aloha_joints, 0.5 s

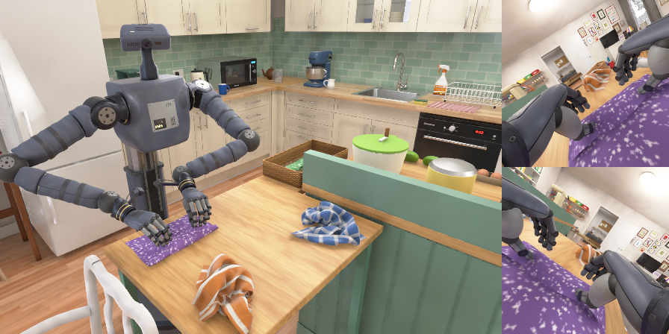R joints -2 72 -43 124 -43 -29 110, 454 -254 40, 50 24 -83, 82 16 55, 29, tips 15 25 124, 21 68 125, 4 69 125, -12 69 122, -28 71 109. L joints 62 6 -112 105 -15 -85 110, 455 -130 43, 50 -25 -83, -82 19 -55, 28, tips 15 -25 124, 21 -68 125, 4 -68 126, -13 -69 122, -27 -71 109. Torso joints 750. Base. Camera 1286 -701 679, -64 66 -40, 72 69 -2
[1.086, 0.105, -1.947, 1.840, -0.265, -1.484, 1.912, 0.29, 0.015, -0.025, 0.124, 0.021, -0.068, 0.125, 0.004, -0.068, 0.126, -0.013, -0.069, 0.122, -0.027, -0.071, 0.109, -0.036, 1.263, -0.742, 2.158, -0.759, -0.513, 1.912, 0.30, 0.015, 0.025, 0.124, 0.021, 0.068, 0.125, 0.004, 0.069, 0.125, -0.012, 0.069, 0.122, -0.028, 0.071, 0.109, 0.750, 0.000, 0.000, 0.000]

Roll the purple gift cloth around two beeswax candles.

[1.103, 0.117, -1.922, 1.810, -0.247, -1.432, 1.900, 0.29, 0.015, -0.025, 0.124, 0.021, -0.069, 0.125, 0.004, -0.068, 0.126, -0.013, -0.069, 0.122, -0.027, -0.071, 0.109, 0.035, 1.245, -0.759, 2.134, -0.668, -0.489, 1.842, 0.30, 0.015, 0.025, 0.125, 0.021, 0.068, 0.125, 0.004, 0.068, 0.125, -0.012, 0.069, 0.121, -0.027, 0.071, 0.109, 0.749, 0.000, 0.000, 0.000]
